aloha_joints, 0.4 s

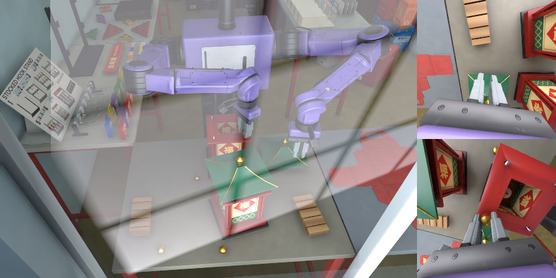R joints 104 15 85 109 -47 -102 4, 362 41 218, 0 0 -100, -86 -51 0, 23. L joints 121 55 56 118 -52 -90 -108, 446 219 181, 0 0 -100, -18 -98 0, 16. Torso joints 774. Base. Camera 1175 -92 971, -72 0 -69, 4 100 -4
[2.109, 0.966, 0.972, 2.054, -0.912, -1.563, -1.890, 0.17, 1.808, 0.264, 1.479, 1.909, -0.814, -1.774, 0.071, 0.25, 0.774, 0.000, 0.000, 0.000]

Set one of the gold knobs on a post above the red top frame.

[2.109, 0.966, 0.972, 2.054, -0.912, -1.562, -1.891, 0.17, 1.805, 0.268, 1.476, 1.912, -0.819, -1.770, 0.068, 0.00, 0.774, 0.000, 0.000, 0.000]
